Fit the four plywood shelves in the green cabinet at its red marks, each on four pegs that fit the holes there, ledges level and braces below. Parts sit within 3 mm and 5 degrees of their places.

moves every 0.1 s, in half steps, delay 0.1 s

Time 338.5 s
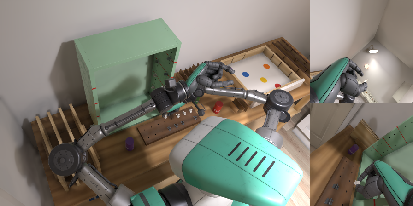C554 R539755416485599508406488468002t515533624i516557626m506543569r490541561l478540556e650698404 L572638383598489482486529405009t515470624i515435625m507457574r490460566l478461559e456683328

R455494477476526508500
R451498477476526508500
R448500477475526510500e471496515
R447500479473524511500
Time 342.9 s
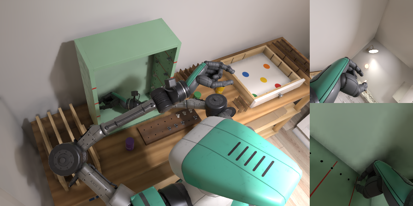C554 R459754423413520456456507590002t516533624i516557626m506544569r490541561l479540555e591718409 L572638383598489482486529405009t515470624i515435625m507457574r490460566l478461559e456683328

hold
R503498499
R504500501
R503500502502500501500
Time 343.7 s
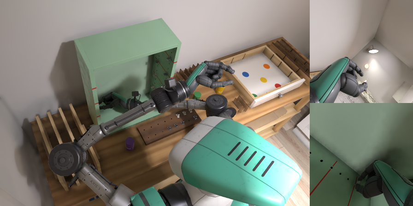C554 R460754423413520456456506590002t516534624i516557626m506544568r490541561l479540555e592719409 L572638383598489482486529405009t515470624i515435625m507457574r490460566l478461559e456683328

hold
R497502501506502502500
R497502501509502504500e500522493
R497502498
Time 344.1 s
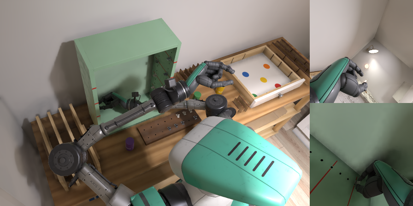C554 R459754423412521457457504590002t515533624i516557626m506544568r490541561l479540555e591719408 L572638383598489482486529405009t515470624i515435625m507457574r490460566l478461559e456683328

R498500499502500501500
hold
R498502499
hold
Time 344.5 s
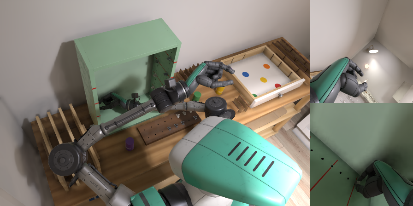C554 R459754423412521457457502590002t515533624i516557626m506544568r490541561l479540555e591722407 L572638383598489482486529405009t515470624i515435625m507457574r490460566l478461559e456683328

R500500500
R500498500
hold
hold
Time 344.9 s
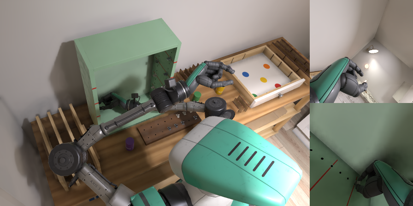C554 R459754423412521457457502590002t515533624i516557626m506544568r490541561l479540555e591722407 L572638383598489482486529405009t515470624i515435625m507457574r490460566l478461559e456683328

hold
hold
R502500501
R504498501
R504496501
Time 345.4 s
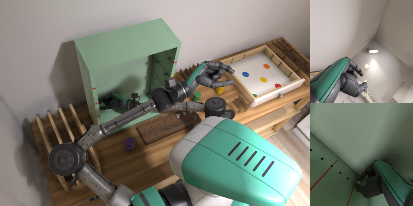C554 R459755423412521457457502590002t515533624i516557626m506544568r490541561l479540555e591722407 L572638383598489482486529405009t515470624i515435625m507457574r490460566l478461559e456683328

R506494499
hold
hold
hold
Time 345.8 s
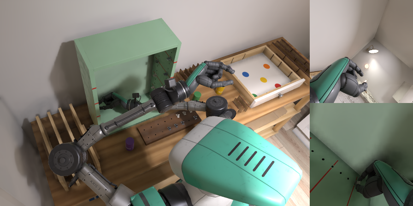C554 R460754423412521457457502590002t515533624i516557626m506544568r490541561l479540555e592721408 L572638383598489482486529405009t515470624i515435625m507457574r490460566l478461559e456683328

R497500501497500498500
R494502498494500498500
R495502497
R497504498
hold
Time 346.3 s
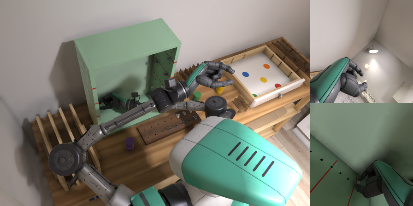C554 R459754423412520457457505590002t515533624i516557626m506544568r490541561l479540555e591721408 L572638383598489482486529405009t515470624i515435625m507457574r490460566l478461559e456683328

R499498502
R500496500
hold
R501500498
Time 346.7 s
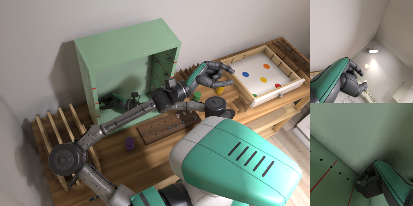C554 R459754423412520457457505590002t515533624i516557626m506544568r490541561l479540555e591721408 L572638383598489482486529405009t515470624i515435625m507457574r490460566l478461559e456683328

hold
R498500499
hold
hold
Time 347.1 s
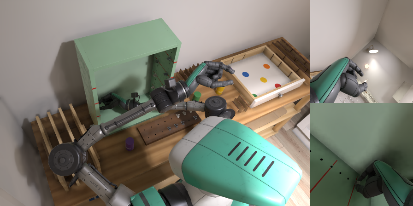C554 R459754423412520457457505590002t515533624i516557626m506544568r490541561l479540555e591721408 L572638383598489482486529405009t515470624i515435625m507457574r490460566l478461559e456683328

hold
R497498498499500497500
R492498497501500496500
R491498496
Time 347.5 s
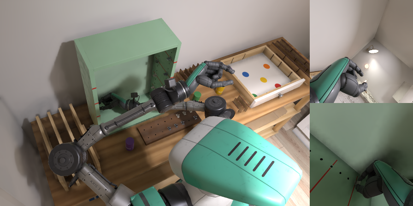C554 R458754423412521457457505590002t515533624i516557626m506544568r490541561l479540555e590720408 L572638383598489482486529405009t515470624i515435625m507457574r490460566l478461559e456683328

R493498496
R495498497
hold
R498500499
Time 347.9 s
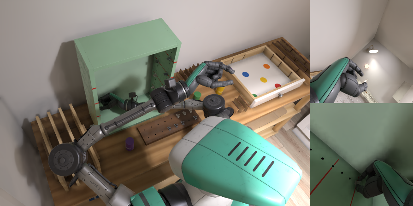C554 R457754422413522457457505590002t515533624i516557626m506544568r490541561l479540555e588718408 L572638383598489482486529405009t515470624i515435625m507457574r490460566l478461559e456683328

hold
hold
hold
Rt500503500i500498500
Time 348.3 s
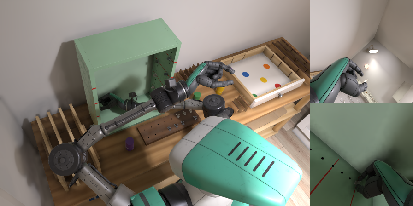C554 R457754422413522457457505590003t515533624i516557626m506544568r490541561l479540555e588718408 L572638383598489482486529405009t515470624i515435625m507457574r490460566l478461559e456683328

Rt500499500i500499500
Ri500501500
Rt500498500i500502500
Rt500498500i500503500
Rt500497500i499503500
Ri499506500m500500502r500500501l500500501
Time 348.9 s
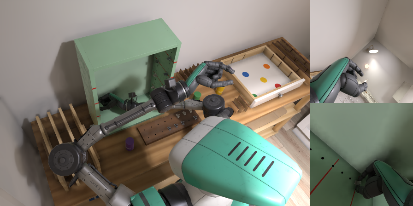C554 R456754422413522457457505590006t515531625i516559626m506543568r490541561l479540555e588718407 L572638383598489482486529405009t515470624i515435625m507457574r490460566l478461559e456683328

Rt500499500r500500502l500499502
Rm500499503l500498503
Rm500499503r500500502
R503500502m500500502r500500502l500500502
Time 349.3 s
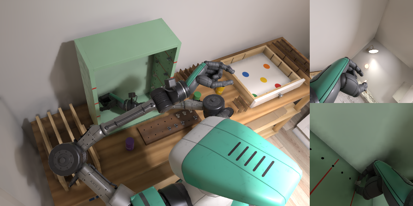C554 R456754422413522457457505590010t514529625i515564626m507543571r490541563l479539557e588718407 L572638383598489482486529405009t515470624i515435625m507457574r490460566l478461559e456683328

R511498505m500500502r500500502
R519498510m500501502r500500502
R526500515l500500501
R539500514501500498500r500499501
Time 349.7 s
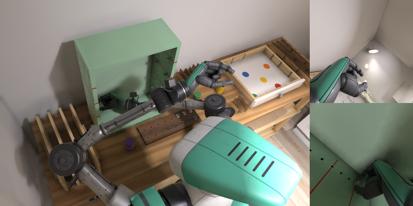C554 R458754423413522457457505590010t515529625i515564626m507543573r490541565l478539559e590718408 L572638383598489482486529405009t515470624i515435625m507457574r490460566l478461559e456683328

R554500509506500499500
R555500489511494498500
R548500457519486496500
R542498439526478493500
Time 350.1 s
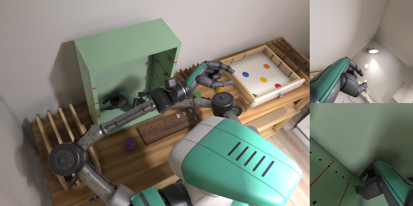C554 R469755424413525457456502590011t515529625i515565626m507544574r490540566l478539559e600716411 L572638383598489482486529405009t515470624i515435625m507457574r490460566l478461559e456683328

R546500437525476490500
R552500443525476490500
R557498449525474490500
R562496457525474488500
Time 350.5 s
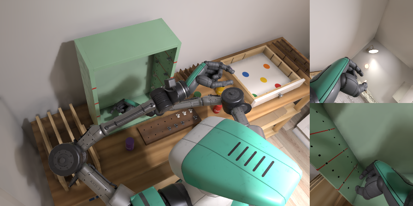C554 R479755411423539450442489581011t515529625i515565626m507544574r490540566l478539559e609710413 L572638383598489482486529405009t515470624i515435625m507457574r490460566l478461559e456683328

R566496465526476486500
R572496471526476486500
R576496476524476485500
R577494481525476483500
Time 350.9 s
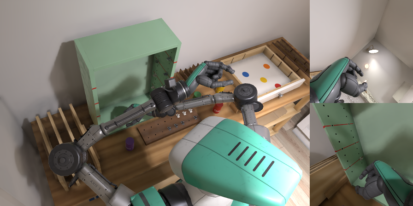C554 R495756404437556446427481566011t515529625i515565626m507544574r490540566l478539559e621703414 L572638383598489482486529405009t515470624i515435625m507457574r490460566l478461559e456683328

R579494485527476484500
R580494491526476486500
R583496495526476486500
R583496502526476486500
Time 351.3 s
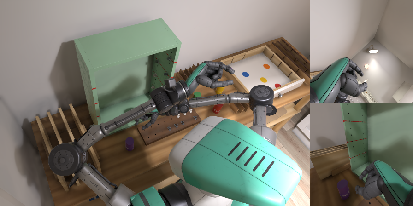C554 R512755401453572449415478549011t515529625i515565626m507544574r490540566l478539559e637701410 L572638383598489482486529405009t515470624i515435625m507457574r490460566l478461559e456683328

R582496506526476486500e560500470
R583496512523474487500e556496470
R582496518522474488500e551496469
R579496526524472489500e542496473
